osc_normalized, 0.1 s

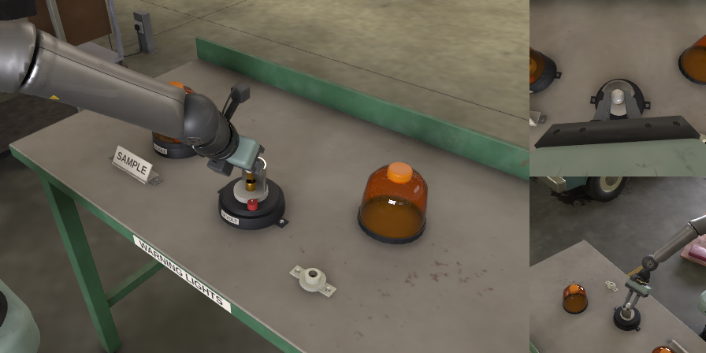R 545 -228 109, 62 11 -78, 17 -98 0, 24. Camera -7 -753 662, 60 52 -61, 65 -76 -2

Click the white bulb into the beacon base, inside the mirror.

[0.000, 0.001, -0.020, 0.000, 0.000, 0.000, 0.73]
